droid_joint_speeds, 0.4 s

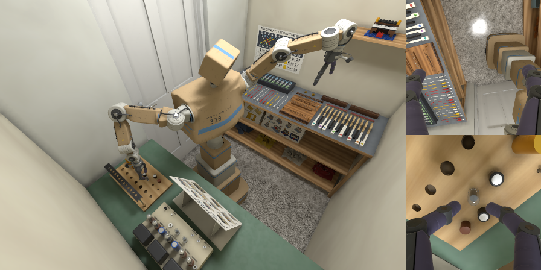R joints 67 137 -133 116 -29 -6 -84, -90 -547 94, -1 0 -100, -78 62 1, 34, tips 0 -25 146, 0 25 146. L joints 148 2 147 45 -44 113 -161, 388 435 622, 0 0 -100, 0 -100 0, 126, tips 0 75 146, 0 -74 147. Torso joints 602. Base. Camera 740 -588 1227, -56 37 -74, 61 79 -7

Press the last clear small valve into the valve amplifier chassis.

[0.03, -0.02, -0.03, -0.02, 0.01, -0.01, 0.00, 0.73, 0.000, 0.000, 0.000, 0.000, 0.000, 0.000, 0.00, 0.00, 0.00, 0.00, 0.00, 0.00, 0.00, 0.00, 0.000, 0.000, 0.000, 0.000, 0.000, 0.000, 0.000, 0.000, 0.000, 0.000]
